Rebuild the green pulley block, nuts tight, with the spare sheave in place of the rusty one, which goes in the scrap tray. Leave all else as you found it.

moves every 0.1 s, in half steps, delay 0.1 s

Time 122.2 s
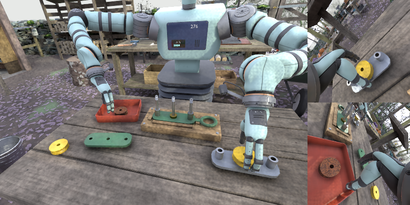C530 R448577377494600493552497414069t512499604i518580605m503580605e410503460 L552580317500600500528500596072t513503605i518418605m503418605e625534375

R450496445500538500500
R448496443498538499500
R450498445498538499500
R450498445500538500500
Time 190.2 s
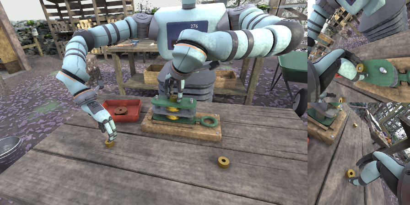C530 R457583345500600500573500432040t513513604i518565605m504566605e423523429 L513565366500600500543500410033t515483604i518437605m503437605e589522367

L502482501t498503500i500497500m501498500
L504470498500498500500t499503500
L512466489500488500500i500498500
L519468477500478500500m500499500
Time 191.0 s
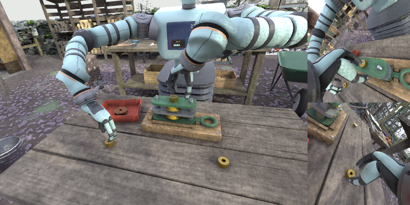C530 R457583345500600500573500432040t513513604i518565605m504566605e423523429 L518557358501600500562500421040t513487604i518434605m504435605e596517367

L529496459499462502500
L529498459500464500500
L529498459500464500500
L529496459500462500500e530492505
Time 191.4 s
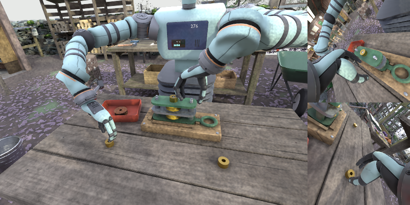C530 R457583345500600500573500432040t513513604i518565605m504566605e423523429 L524557348500600500581500442040t513487604i518434605m504435605e605517367

L529496459500462500500e527490505
L529498459499464502500
L529498459499464502500
L529496459498462499500
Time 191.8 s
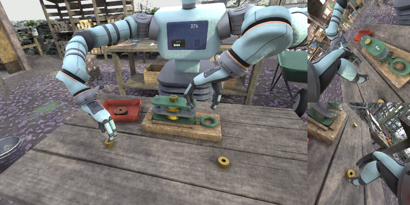C530 R457583345500600500573500432040t513513604i518565605m504566605e423523429 L530557338500600500595500468040t513487604i518434605m504435605e612515368

L528498458498462499500
L528502458500464500500
L529514459500464500500
L528528461499464502500
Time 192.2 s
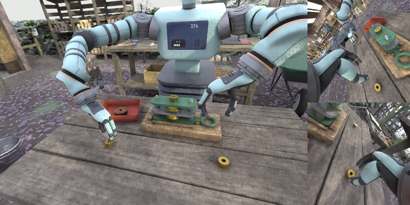C530 R457583345500600500573500432040t513513604i518565605m504566605e423523429 L536558328500600500600500496040t513487604i518434605m504435605e617514370

L522554468499472502500
L517578480498480499500e497534500
L508582491e493536499
L503572500
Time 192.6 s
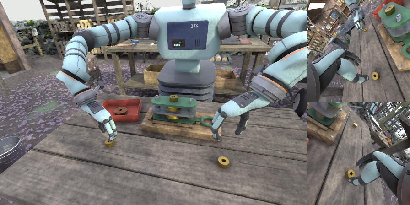C530 R457583345500600500573500432040t513513604i518565605m504566605e424523429 L541570321500600500598500518040t513487604i518434605m504435605e620519371

L500552503
L500528503
L500512503
L500502503
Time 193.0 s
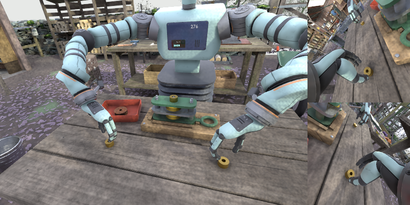C530 R457583345500600500573500432040t513513604i518565605m504566605e423523429 L541582321500600500598500519040t513487604i518434605m504435605e619525371

hold
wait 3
L499496504
hold
hold
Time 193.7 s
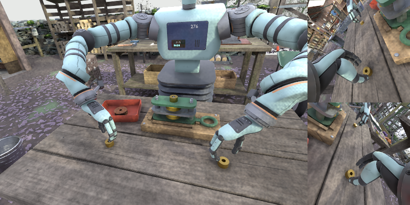C530 R457583345500600500573500432040t513513604i518565605m504566605e423523429 L541583321500600500598500519040t513487604i518434605m504435605e618526371

hold
R502506501 L502506501
R500518500t500503500i500497500m500497500 L500518500t500497500i500503500m500503500
R500524500500502500500t500504500i500498500m500499500 L499524502i500502500m500501500
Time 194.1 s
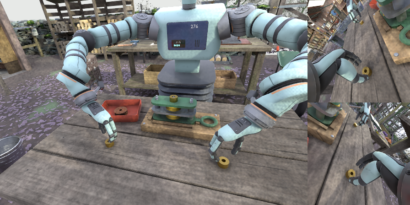C530 R457584345500600500573500432040t513513604i518565605m504566605e424523429 L541585321500600500598500519040t513487604i518434605m504435605e618526371

R502526501t501511498i500494499m500497499 L500526503t500490499i499506499m500503499
R500522503t500501500i500499500m500499500 L500522503t500499500i500501500m500501500
R500514503t500506499i500495499m500496499 L500514503t500493499i500505499m500503499
R502506501500498500500t499499501i500500501m500499501 L500506503t500500501i500500501m500501500
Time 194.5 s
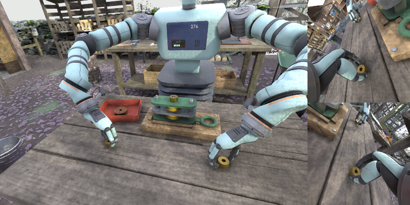C530 R457590344500600500572500431030t513519604i518561605m504563605e424527428 L541590321500600500598500519031t513481604i518438605m504437605e617530371

Rt500502501i500497501m500496501 Lt500497500i500504500m500504500
R500498503t500497501i500497501m500496501 Lt500503501i500503501m500504501
Ri500495500m500494500 Li500505500
Rt500504499m500498499 Li500504500m500505500
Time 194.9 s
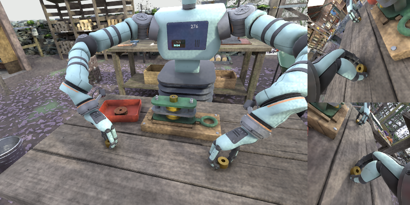C530 R457591344500600500573500432027t513519605i518558606m504559606e425528428 L541591321500600500598500519027t513481605i518442605m504441605e617531371

Rt501514497i500492498m500496498 Lt500491498i500504499m500502499
Rt502522493i499488496m500495497 Lt501482495i500509497m500504498
Rt501519495m500494498 Lt502475492i499513495m500506497
Rt501518495i499488496m500494498 Lt502479494
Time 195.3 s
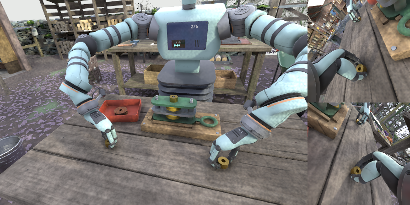C530 R457591344500600500573500432021t513523604i518556605m503557605e425528428 L541591321500600500598500519021t513478604i518445605m504443605e617531371

Lm500507498
Rt502518494i500488496
hold
Lt502481494
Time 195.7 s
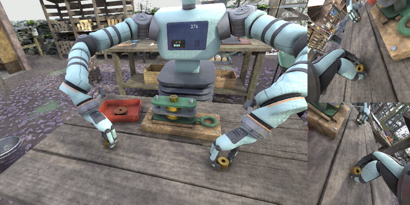C530 R457591344500600500573500432021t513523604i518555605m503557605e425528428 L541591321500600500598500519020t513477604i517445605m503444605e617531371

R500496503
Lt501483495i500511497m501506498
hold
Rt502517495 Lt501484495
hold
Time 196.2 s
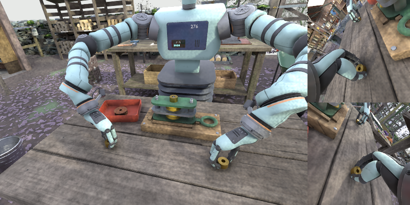C530 R457591344500600500573500432020t513523604i518556605m503557605e425528428 L541591321500600500598500519020t513477604i518445605m503444605e617531371

R500490503 L502490501t501485496i499510497m500505498
R500478503 L502478501t501486496
R502464504t502516495i499489496 L502462504i499509497
R505450504 L500446506500498500500
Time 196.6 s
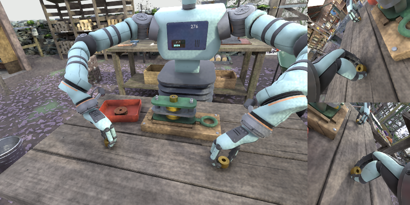C530 R457589344500600500573500432021t513523604i518555605m503556605e424527428 L541589320500600500598500518021t513478604i518445605m503444605e617530371

R505432504500498500500e497464500 L499430507500496500500t501486496
R508416506500496500500e497454500 L498412509500494500500
R517404511500492500500t502518494e497452500 L494402519502490501500t501485496i500510497
R524402518500488500500e499454502 L491400532502482501500
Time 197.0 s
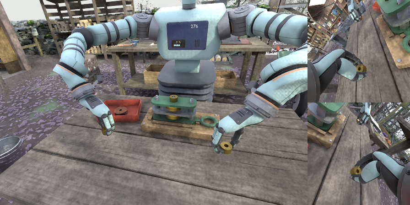C530 R458575345500600500574500433021t513523604i518555605m503556605e423519429 L541575321500600500598500521021t513478604i517445605m503444605e620521371

R538414527500482500500 L488414542500474500500
R556430537500474500500i499488496m501494498 L484438550500468500500
R568456544500468500500t502518494i499487496 L482464555500464500500
R572480545501464498500 L481482557500464500500
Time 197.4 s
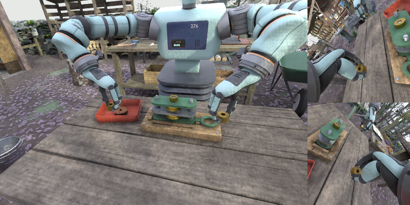C530 R466557350500600499583500444020t513523604i518556605m503556605e422509431 L538557330500600500592500539021t513478604i518445605m503444605e624508372

R573494546501464498500 L479492556502464501500
R573498546501464498500 L479496556502464501500e481474497
R572498548500464500500 L481496557502462501500e477472496
R574498549500464500500 L482496558502462501500
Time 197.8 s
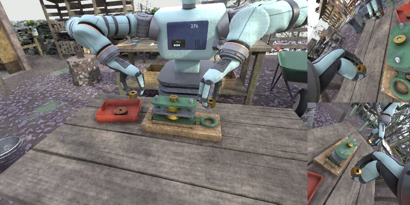C530 R482555360500600500595500468020t513523604i518555605m504557605e423509429 L533555342500600499578500563021t513478604i518445605m503444605e624500373

R566502543500468500500 L482496558503462500500
R554508535501474498500 L481498557501462498500
R535512524501482498500 L480502554500464500500
R514514512 L481508550502468501500
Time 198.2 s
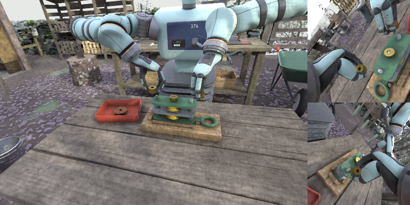C530 R496556369500600500600500492020t513523604i518555605m504557605e427511425 L530555354500600500556500583021t513478604i518445605m503444605e616495372

R502510504 L487512537502478501500
R500504503e504498495 L494512516500490500500
R502500501 L500508506
L503504503
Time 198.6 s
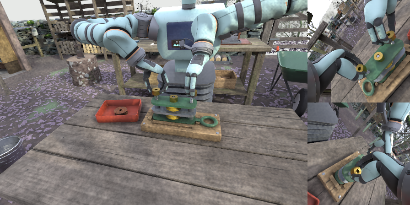C530 R498559370500600500600500495020t513523604i518555605m504557605e427512424 L526558361500600500542500591021t513478604i518445605m503444605e608493370

R502498501 L502502501
hold
R500498503 L500498503
hold
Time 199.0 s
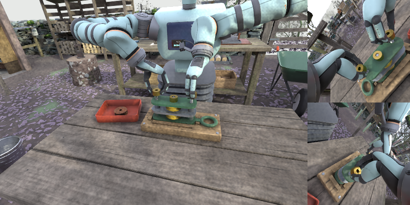C530 R498559370500600500600500495020t513523604i518555605m504557605e427512424 L527560361500600500542500591021t513478604i518445605m503444605e608494370

hold
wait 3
R502500504 L500500503498498499500
L499502504
R500502506497500500500 L499502504498500499500
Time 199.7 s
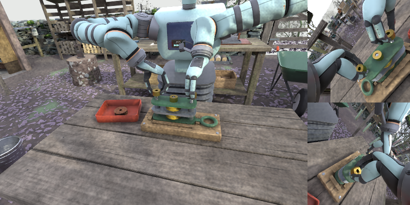C530 R498560370500600500600500495020t513523604i518555605m504557605e427512424 L527560362500600500541500591021t513478604i518445605m503444605e607494370

R500504506 L500504503
R502504504t503518495i499488497 L500506503498500499500
R502506501 L502506501
R502508501 L502508501
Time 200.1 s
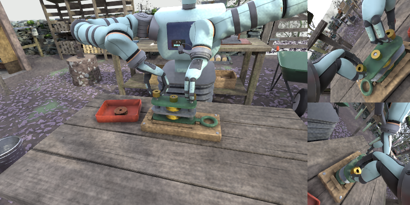C530 R498561371500600499600500495021t513523604i518556605m504557605e427513424 L526562362501600499541501591021t513478604i518445605m503444605e606495370

R502508501 L502508504
R500504503t502515495i499489496 L500504503
Rt502514496i499491497m500495499 L502498501
Rt502513496i499492497
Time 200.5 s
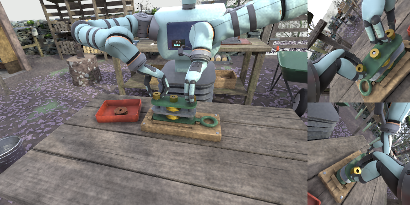C530 R498563371500600499600500495021t514523604i518555605m504556605e427514424 L526563362501600499541501591020t513478604i518445605m503444605e605496369

Ri499491497
R502498501500504500500t502514496m500495498 L502498501500504500500
R503498503500522500500 L502498501500522500500
R503498503500546500500t502516495i499489497m500494498 L502498504500546500500
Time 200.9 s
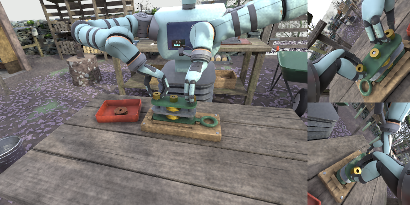C530 R498563371500600499600500491021t514523604i518556605m504556605e427514424 L526563362501600499545501590020t513478604i518445605m503444605e606496369

R502498501499572502500t502518495i499488497 L502500504500572500500
R502498501499592502500t502519494i499488496 L505500504501594498500
R503498503500598500500i499487496 L505500504501600498500
R503500503501596498500t502517494i499488496 L503500503502598501500t502485496i499511497m501507498
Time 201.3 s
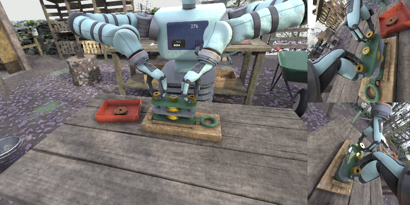C530 R499563371498600499578501438020t513523604i518556605m503556605e424507429 L527563362502600498587499549020t513477604i518444605m503443605e617501371

R502498501498600499500 L503500500502598501500t502484495i499512496e514540499
R500498500497606500500t503515495i500489497 L503500500500602500500
R503498500500610500500 L504500501502608501500
R501498498500610500500 L504498501503610503500
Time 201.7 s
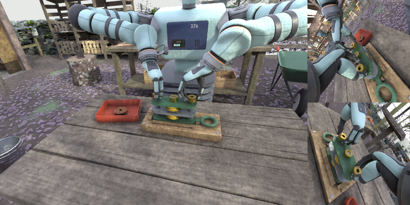C530 R499563371499600500512500401020t513524604i518556605m503557605e428501425 L527563362501600497597499475020t514477604i518444605m504443605e620508371

R501498498499594502500 L502498501502596501500
R502496501497570503500t502515496 L502498501500572500500t500485496m500506498
R500498503500530503500t501508498i499495498m500497499 L500498503501530498500t500493498i500506499m500503499
R500498503502482501500t501500500i500501500m500501500 L500498503501482498500t500501500i500499500m501500500
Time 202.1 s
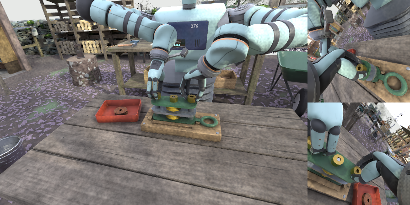C530 R499563370499600499453499412021t513523604i518555605m503556605e443493414 L527563362498600499564500423020t514477604i518445605m504444605e609516368

R500498503502442501500t501499500i500502500 L500498503498440499500m500499500
R502498504502410501500t500499500i500502500m500502500 L499498504498408499500t500501500i500498500m500498500
R499498504500396500500t499498500i500502500m500502500 L497498503500396500500t501502500i500498500m500498500e550454516
R497496503501394498500t499497500i500503500m500504500 L499496502500394500500t501503500i500497500m500497500
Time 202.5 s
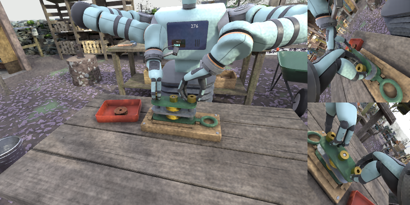C530 R499563371498600501501501400025t514521604i518558605m503559605e434499419 L527564362500600498594499465025t514479604i518442605m504441605e617513370

R497498503501396498500e458514543 L499496502502396501500m500497500
R497498503501398498500t500497500i500502500m500502500 L499496504502400501500t500502500m500499500
R497496500501400498500 L499496504502400501500t499502500
R497494497500398497500 L497494500500398503500
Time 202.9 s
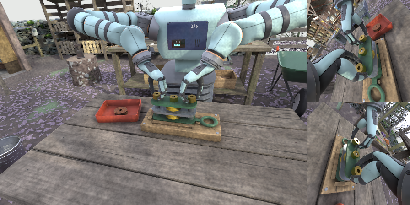C530 R498564371498600501572502430030t513518604i518561605m503562605e424503429 L527564362502600500591498541030t514481604i518439605m504439605e620501372

R501496498500396497500t499503500i500497500m501497500 L497494497499394502500t498498500i500502500m500503500
R502496501501392498500t500505500m501498500 L498496499499392502500t499494499i499503500m500501500
R500496503501398498500t499500500i499500500m500499500 L500496500497398500500t499499500i499500500
R503496503500420497500t500504500i500496500m500496500 L502496501498420499500t500496500i500504500m500504500
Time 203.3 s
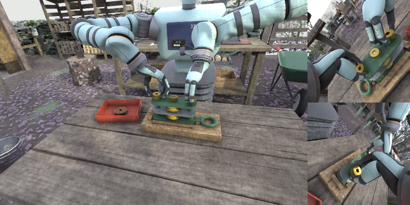C530 R498563370499600500600501503026t513521604i518559605m504560605e427512424 L527563362500600501535500594026t513480604i518441605m504441605e607496370

R503496503500452500500t500507499i500495499m500497499 L500496503498452499500t501492498i500505499m500503499
R503496503499500502500t501517495i500488497m500494498 L500496503498498499500t502482495i500511497m500506498
R503496503499544502500t502525491i499484495m500493497 L502496501500544500500t503474491i499515495m500507497
R503496503502580501500e462478539 L503498503501578498500t503476491
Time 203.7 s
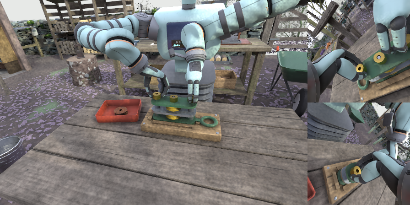C530 R498563371500600500597500522022t513522604i518556605m504557604e432516419 L526563362500600500515500599021t513478604i518444605m504443604e597491370

R502498501500602500500t503524491i499484495m500492498 L503498503501600498500t502475491i499515495m500508498
R502498501499608502500t503523492i499485495 L503496503500610500500t502476491
R502498501499606502500 L503498503502610501500t502478492
R502498501498602499500t503520493i499487496m501493498 L503498500502606501500t502480493i500514496
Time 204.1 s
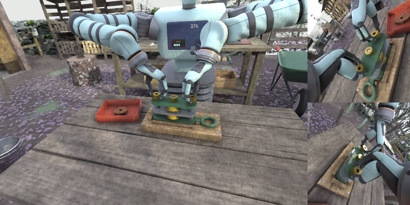C530 R498563371498600501586502449020t512523604i518556605m503557605e425507428 L527563362502600500578499562020t513476604i517444605m503443605e615500370

R502498501498602499500t502517495i499489497m501495499 L501498498500602503500t501484495i500512497m501507498e521530502
R500498500498604499500t502515495i499490497 L501498498500604503500t500486495i500510497m501506498e501558493
R500496500498608499500t503513496i499491497m500495498 L501498498502608501500t499487496i500509497m501505498
R501496498500610500500t503512497i499491498 L500498500502610501500t499489497i499508498m500504499
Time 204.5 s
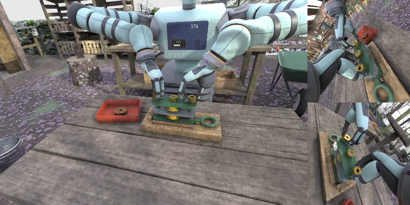C530 R499563371500600501525501403021t512523604i518556605m504557605e427499426 L527563362502600500599498488020t514476604i518443605m503444605e621507371

R498498499499606502500t502511497i499492498m500495498 L500496503500608503500t498490497
R500496500497586503500t502512497 L500496503500588503500t498488497i499509498
R499496502500558503500t501510497i500494498m500497499 L499496502502558501500t499490498i500507499m501503499
R499496502502512501500t500504500i500498500m500499500 L497496503500510500500t500497499i500502499m500501499
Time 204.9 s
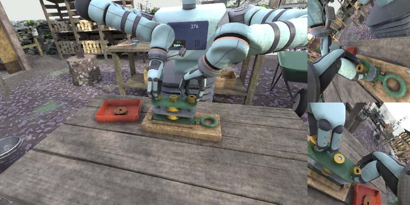C530 R499563370500600500456500410021t513522604i518556605m504556605e442492415 L527563362500600500567500426021t513477604i517444605m503443605e610516368

R500496503500464500500t500499500i500501500m500501500 L497498503500464500500t501500500i500499500m500499500
R499496504500426500500t500499500i500502500m500502500e435536537 L497498503500426500500t501501500i500498500m500499500e551480511
R499498504500402500500t500499500i500502500m500502500 L499498502498402499500t501501500i500498500m500498500
R499498504500392500500t500498500i500502500m500503500 L500496503498394499500t501502500i500498500m500497500
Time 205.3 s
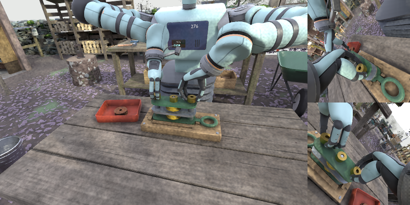C530 R499563370500600501489501401025t513521604i518558605m503558605e437495418 L527564361501600500589499454024t513479604i518442605m503442605e614515369

R497498503500390500500t500497500i500503500m500503500 L500496503500392500500t501503500i500497500m500496500
R499498502500394500500 L500496503500396503500m500498500
R498498499500398497500m500501500 L499498504500400503500
R498496499500398497500e493550499 L499498502499396502500t499502500
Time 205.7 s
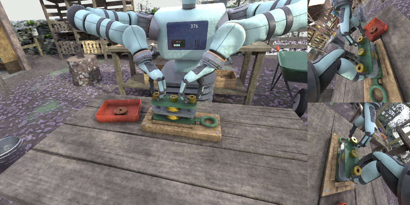C530 R498564371498600501565502424030t513518604i518561605m503561605e425501428 L527564362501600500595499532030t514481604i518439605m503439605e621503372

R500496500500394497500t500502500i500499500m500499500 L497496497499392502500t499498500i500502500m500501500
R499498502501392498500t500503500m500500501 L497494497499390502500t499497500
R502496501501392498500t501510498i500494499m500498499 L498496499498392499500t500489498i500506499m500503499
R503496503500408497500t500503500i500497500m500497500 L500496500498410499500t500497500i500503500m500503500
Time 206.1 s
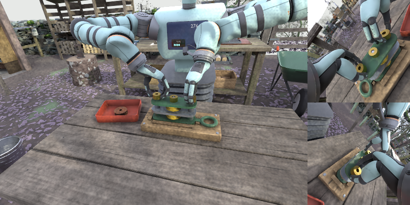C530 R498563370499600500600501494028t513520604i518560605m503561605e426512425 L527564362500600501542499591028t513480604i518440605m503440605e610498370

R503496503498436499500 L502494501497434497500t500501500i500504500m500504500
R503496503499482502500t500508498i499495499m500498500 L502494501497480497500t501498500i500501500m500499501
R503496503500526503500t501519494i499489497m500495498 L502496501498526499500t502487496i499507498m500502499
R503498503500566503500t501520493i499487496m500495498 L503498503500566500500t503476492i499512496m501505498
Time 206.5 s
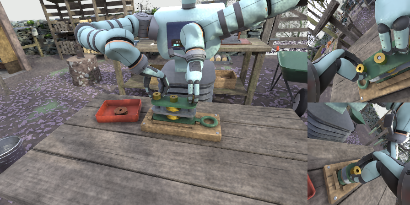C530 R498563370500600500596500526023t513522604i518558605m503558605e433516419 L526563361500600500512500599024t512479604i518443605m503442605e597492370

R503498503499596502500t501513497i500491498m500497499e457470545 L503498503503594500500t503474490i499515495m501507497
R504496501497608500500t502515495i500490497m500497499 L504498501500606500500t502475491i500516495m501508498
R503498500498608499500t502518494i500488496m500496498 L504498501500610500500t501476491
R502498501500604497500t503521493i499487496m500495499 L503498500502608501500
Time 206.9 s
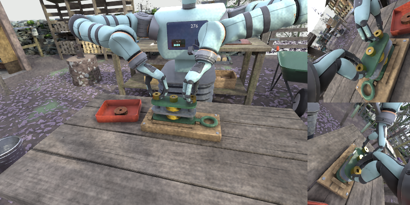C530 R498563371498600500590502456021t513523604i518557605m503557604e425509427 L527564362501600500573499568020t514475604i518444605m504442605e614500370

R502498501500600500500t503523491i499486495m500494498 L501498498502602501500t501480492i498514495m500508497
R501498498500602500500 L501498498500602500500t501482494i498512496m500507498e508544496
R501496498498608499500t504524491i499483495m501491497 L501498498502606501500t501484495i498510497m500506498
R500496497497610500500t504523492 L500498500503610503500t500486496m500505499
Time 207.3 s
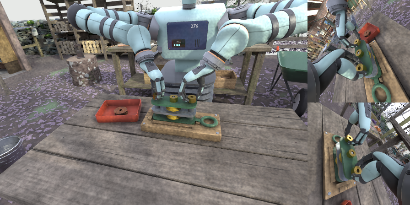C530 R499564371499600501533501406020t512525604i518557605m503558604e426500427 L527564362502600499600498496020t514476604i518444605m503443605e621506371

R500496497497610500500 L500498500503610503500t500487496i499510498m500504499
R498496499499594502500t503522492i498485495m500493498 L499498502502596501500t499487496i500509498
R500496500499572502500t503520493i498488496m500494498 L499498502500572503500
R499496502499544502500t503517495i499490497m500496499 L497496503500544500500
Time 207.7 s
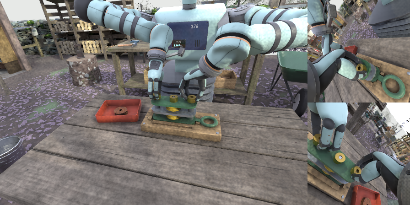C530 R499563370500600500460500408020t513523604i518556605m504556604e440494416 L528564361500600500570500429020t514476604i518443605m503442605e611516368

R499496502500518500500t503515496i499492498 L497496503500518500500t499488497
Rt503514496i500493498m500497499 L497496503500504500500i499508498
Rt503513496 Lt499488497m501503499
Rt502511497i500494498m500498499 L497498503t499489497i499507498
